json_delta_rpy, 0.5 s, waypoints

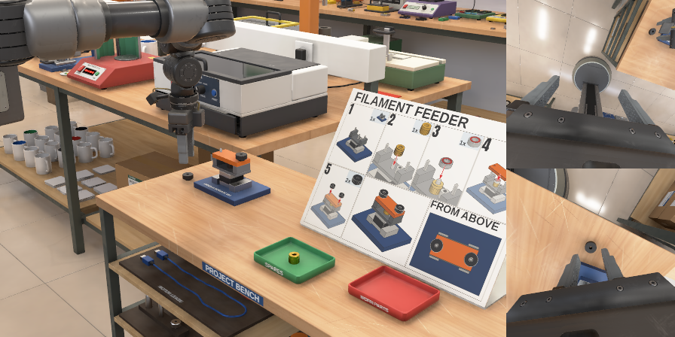R 546 -139 64, 0 0 -100, 85 53 0, 40. L 373 104 333, 0 0 -100, 0 -100 0, 110. Base. Camera -421 -1260 596, 68 64 -36, 68 -73 -1

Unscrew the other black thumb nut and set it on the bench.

{"right": {"position": {"x": 5.8, "y": -45.6, "z": 73.9}, "rotation": {"roll": -0.3, "pitch": 0.1, "yaw": -63.6}}, "left": {"position": {"x": -0.3, "y": 0.2, "z": 0.7}, "rotation": {"roll": -0.1, "pitch": -0.1, "yaw": 0.0}}}
